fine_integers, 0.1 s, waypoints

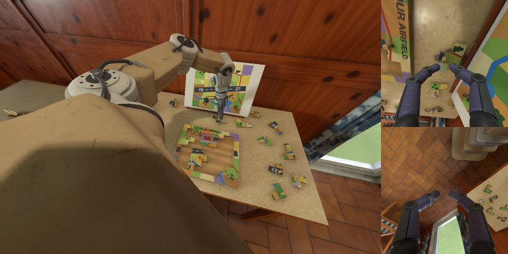R 321 -342 318, 0 0 -100, 0 100 0, 18, tips 0 -17 146, 0 17 147. L 480 439 57, 11 -7 -99, 47 88 -1, 17, tips 0 17 146, 0 -17 147. Base. Head 59 51. Camera 59 66 614, 32 54 -78, 86 -51 0
32066,-34173,31817,-13,-31412,-25,1755,0,-1741,14593,0,1674,14665,48017,43855,5657,7265,29229,-628,1747,0,1739,14611,0,-1668,14663,0,0,0,10366,8947

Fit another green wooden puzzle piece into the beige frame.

32037,-34197,31846,-7,-31403,10,1791,0,-1743,14607,0,1703,14675,48132,43788,5462,7238,29157,-524,1749,0,1663,14605,0,-1621,14658,0,1,-1,10335,8943
